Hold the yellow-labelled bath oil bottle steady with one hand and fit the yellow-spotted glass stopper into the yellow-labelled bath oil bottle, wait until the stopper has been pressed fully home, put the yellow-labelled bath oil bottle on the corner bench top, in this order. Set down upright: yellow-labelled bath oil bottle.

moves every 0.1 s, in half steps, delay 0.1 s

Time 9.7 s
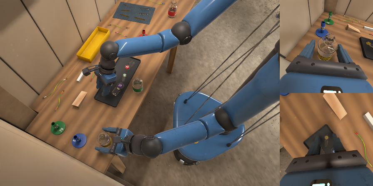C561 R453691356471593477437500578041e544645399 L456691299413542524527500596072e582674313

R498514496500496500500
R498514496
R497516495500498500500
R495518493
R496516496
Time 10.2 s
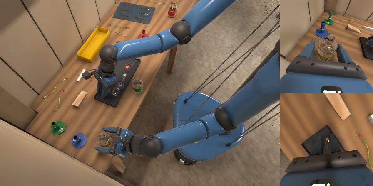C561 R452695355472593476435500576025e543644399 L456691299413542524527500596072e582674313

R497512497
hold
hold
L500500500
hold
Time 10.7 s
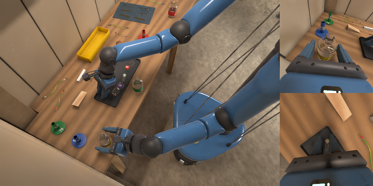C561 R452697354471593476435500576025e542643398 L457691299413542524527500596072e582674313

R500504500500500500475 L500500500500500500460
L500500500500500500460
L500500500500500500460
R500504500
L500500500500500500460
L500500500500500500490
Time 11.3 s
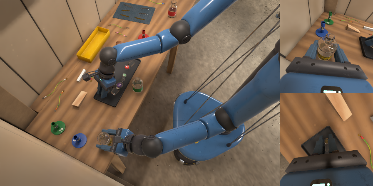C561 R452697354471593476435500576017e542643398 L457691299413542524527500596053e583674313

R500500500 L500498500500500500490
R500482500497498503500 L500484500500502500490
R499456499492496506500 L499466501
R500428497485494511500 L500448500500502500500
R503414494481492515500 L501438501500504500500
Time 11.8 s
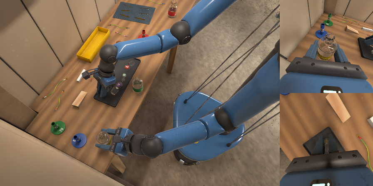C561 R451693354470591473434501575017e543644399 L456687299413542525528500596053e582674312

R505420491478490518500 L501436501500504500500
R508436488474488520500 L500436503500504500500
R508446488474486520500 L502438510500508500500
R509450487474486520500 L504442520500512500500
R511452488473488521500 L509454532500516500500
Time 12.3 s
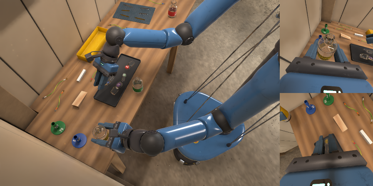C561 R453673352459577451427504568017e549652405 L457670300414542529532500595053e577673310

R512454489473488521500 L512470543500520500500
R514454488473488521500 L513482549500522500500
R514456488473488521500 L513492552500522500500
R512456489474488520500 L513496552500522500500
R514456491474488520500 L513498552500524500500
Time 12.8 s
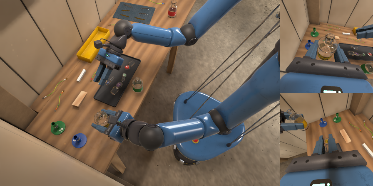C561 R456660348453552429418504558017e556658410 L460663312421543544549500587053e574672310

R515454489474486523500 L514500550500524500500
R515456489474486523500 L516500552501522501500
R514454491474488520500 L516498552501522501500
R515456492474488520500 L515500549500522500500
R516458491473488521500 L512500540500518500500
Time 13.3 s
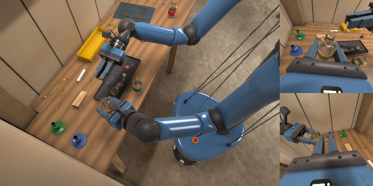C561 R460646345455521413411499546017e560661414 L464663328434542562568501573053e572672311

R516458491473488521500 L509498526500512500500
R515460489474488520500 L505498512500506500500
R516464488474488520500 L502498504500502500500
R516466485473488521500
R516472482474488523500
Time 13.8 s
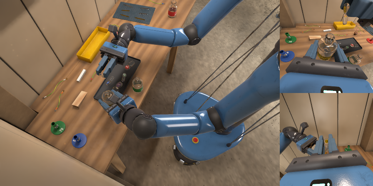C561 R464636343463492407407493537017e561662414 L465663333439542567574500567053e572672311

R514484475476488521500
R514496467474486520500
R512504463473486521500
R511510461476488521500
R508510470481492515500
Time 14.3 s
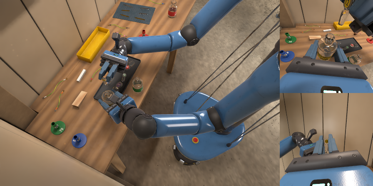C561 R468633335480463409406482529017e557659410 L465663333439542567574501567053e572672311

R506504481488496511500
R502500491
R501500499
hold
hold
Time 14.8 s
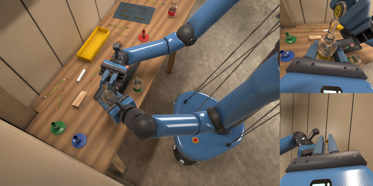C561 R469634330487452413407477527017e553655406 L465663333439542567574500567053e572672311

R500502500500500492500
R499508501499500486500
R500510500499500489500
R500510500
R500514500500500500500
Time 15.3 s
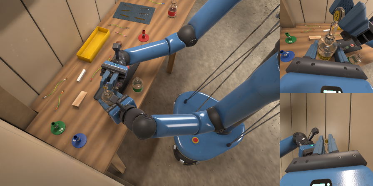C561 R469636330483453413405484527017e554656407 L465663333439542567574500567053e572672311

R500516500 L500500500
R500516500
R500514500
R503514500
R503512500
